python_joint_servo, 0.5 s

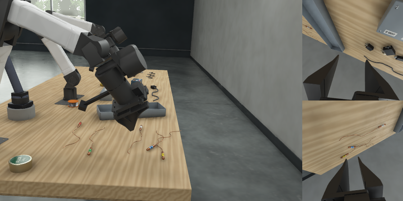R joints 2 21 92 37 64 3, 497 -206 95, 44 46 -77, -22 89 40, 30. L joints -18 -29 133 41 71 2, 310 320 121, 63 -14 -76, -13 95 -29, 75. Camera 684 -945 377, -17 95 -26, 98 18 4
right.servo_j([0.040, 0.364, 1.603, 0.641, 1.115, 0.048])
right.gripper.move(0.030)
left.servo_j([-0.312, -0.514, 2.320, 0.708, 1.235, 0.031])
left.gripper.move(0.075)

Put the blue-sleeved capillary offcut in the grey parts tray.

right.servo_j([0.093, 0.545, 1.446, 0.651, 0.957, -0.631])
